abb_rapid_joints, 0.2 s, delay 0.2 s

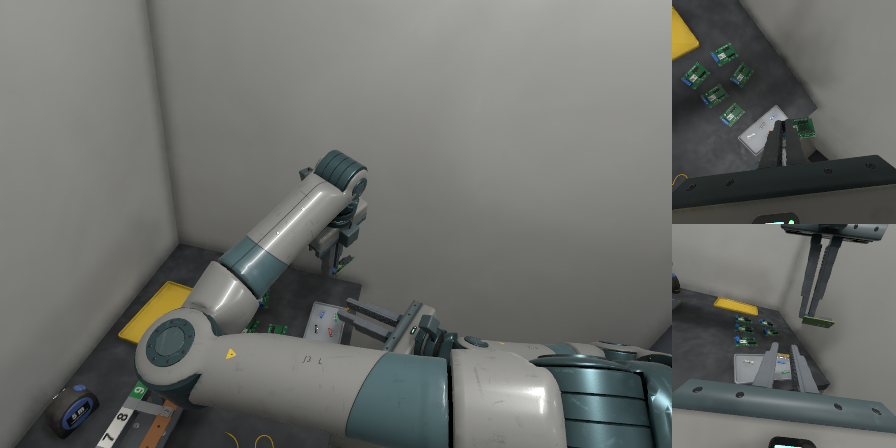R joints 45 -14 -90 97 -15 -59 -131, 443 427 94, 57 78 -25, 82 -53 22, 22. L joints 31 73 -15 122 78 -99 -94, 503 475 157, 25 -3 -97, 74 -63 22, 7. Torso joints 721. Camera -141 514 744, 80 -5 -60, 3 -99 12
T_ROB_R: MoveAbsJ [44.9,-14.0,-90.0,97.1,-15.4,-58.5,-130.9], vmax, fine, tool0;
T_ROB_R: g_MoveTo 22.0;
T_ROB_L: MoveAbsJ [30.7,72.7,-14.9,121.8,78.0,-98.9,-93.8], vmax, fine, tool0;
T_ROB_L: g_MoveTo 6.6;
Set_torso [720.7];

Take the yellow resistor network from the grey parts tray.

T_ROB_R: MoveAbsJ [39.5,-11.1,-89.0,95.9,-43.9,-52.7,-120.1], vmax, fine, tool0;
T_ROB_R: g_MoveTo 0.0;
T_ROB_L: MoveAbsJ [33.3,69.6,-16.7,123.4,77.6,-100.0,-93.4], vmax, fine, tool0;
T_ROB_L: g_MoveTo 0.0;
